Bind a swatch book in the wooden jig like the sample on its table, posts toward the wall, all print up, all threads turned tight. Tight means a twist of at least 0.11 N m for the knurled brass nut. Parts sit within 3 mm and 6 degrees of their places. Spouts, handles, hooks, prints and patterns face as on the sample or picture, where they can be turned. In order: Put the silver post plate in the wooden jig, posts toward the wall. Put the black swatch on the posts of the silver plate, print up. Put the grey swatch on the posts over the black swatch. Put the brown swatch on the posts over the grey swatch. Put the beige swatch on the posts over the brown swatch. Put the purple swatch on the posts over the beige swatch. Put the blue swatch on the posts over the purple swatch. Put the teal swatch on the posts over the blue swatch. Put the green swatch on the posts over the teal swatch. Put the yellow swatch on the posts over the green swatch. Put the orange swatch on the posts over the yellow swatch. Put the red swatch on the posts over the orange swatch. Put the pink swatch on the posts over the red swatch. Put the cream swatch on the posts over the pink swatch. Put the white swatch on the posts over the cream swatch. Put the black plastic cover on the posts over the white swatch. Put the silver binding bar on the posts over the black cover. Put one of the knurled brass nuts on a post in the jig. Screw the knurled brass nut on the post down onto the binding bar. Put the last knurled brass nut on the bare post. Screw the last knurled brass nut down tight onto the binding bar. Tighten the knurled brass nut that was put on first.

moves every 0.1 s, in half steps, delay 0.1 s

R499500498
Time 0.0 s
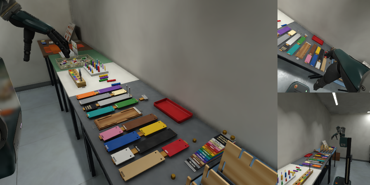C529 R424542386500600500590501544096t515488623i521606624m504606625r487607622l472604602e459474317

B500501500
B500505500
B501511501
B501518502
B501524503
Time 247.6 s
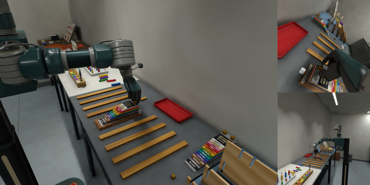C529 R495626455500600498551499414011t512527625i519562626m506545575r490541566l479540560e483545403

Rt496507499i504493499
Rt503508499i498492498
Rt506508499i495492498
Rt507505500
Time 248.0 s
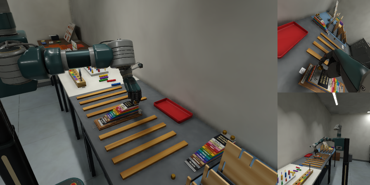C529 R495626455500600498551499414001t502534624i528556625m506545575r490541566l479540560e483545403

Ri496496499
Rt506503500
Rt507502499i496496498
Rt508502499i496496498
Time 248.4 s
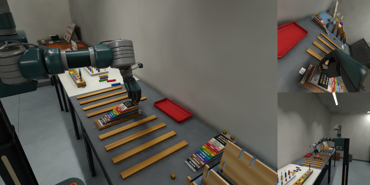C529 R495626455500600498551498414000t506536625i524555626m506545575r490541566l479540560e483544403

Rt508503499i495496498
Rt509504499i495495498
Ri496495498
Rt508506498
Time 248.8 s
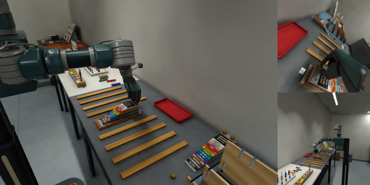C529 R495626455500600498552499414003t509533625i519557626m506545575r490541566l479540560e483544403

Rt505499500i498501500
Rt505496500i499504500
Rt504495500i499505500
Rt500496500i501504500
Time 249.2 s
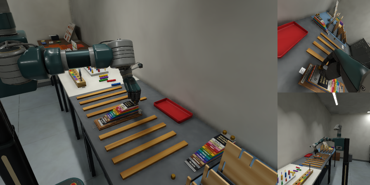C529 R495626455500600498552499414007t514530625i516559626m506545575r490541566l479540560e483545403

Rt493499500i507502500
Rt488504500i511497500
Rt487507500i511494500
Rt493508500i506493500
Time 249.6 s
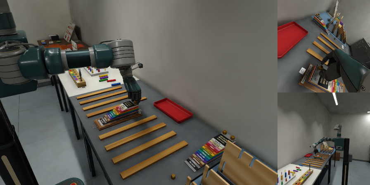C529 R495626455500600498551499414011t509528625i522562626m506545575r490541566l479540560e483545403

Rt500508500i500493499
Rt505508499i496492498
Rt506507499i495492498
Rt506503499i496495498
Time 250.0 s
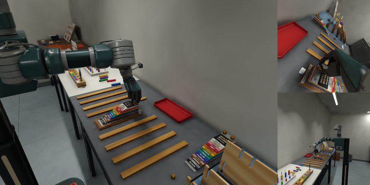C529 R495626455500600498551498414000t504537625i527555626m506545575r490541566l479540560e483545403

hold
Rt507502500i497496498
Rt507502499i496496498
Rt508502499i495496498
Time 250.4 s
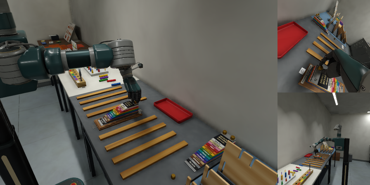C529 R495626455500600498551498414000t505537624i524555626m506545575r490541566l479540560e483545403

Rt510503499i495496498
Rt510504499i495496498
Rt510505499
hold
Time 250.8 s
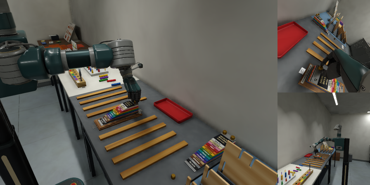C529 R495626455500600498552498414002t509533624i518557625m506545575r490541566l479540560e483545403

Rt505502499i500498499
Rt503496500i500504500
Rt503493501i499507501
hold
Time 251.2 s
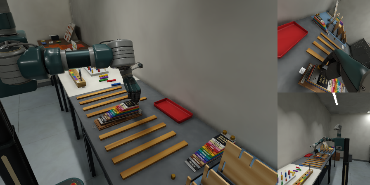C529 R495626455500600498552498414003t513533624i516557625m506545575r490541566l479540560e483545403

Rt501497500
hold
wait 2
Rt500501500i500502500m500499500
Rl500499500
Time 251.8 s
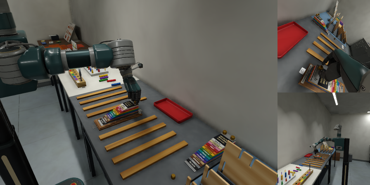C529 R495626455500600498551498414011t515528624i515563626m506544575r490541566l479540560e483545403

Ri500502500
Rt500505500i501494500
Ri500494500
Rt499505500i500493500
Rt499499500i500495500
Rt500505499i501494498m500500499r500500499l500500499
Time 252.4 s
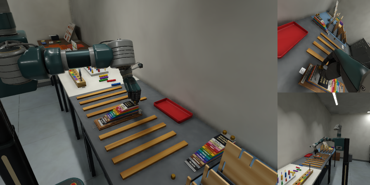C529 R495626455500600498551499414006t515531625i515560626m506544575r490540566l479539560e483545403

Rt501507498i501493497m500500497r500500497l500500498
Rt501510498i501493498l500500497
Ri501493498m500500497r500500497
Ri501492498m500500497r500500497l501500497
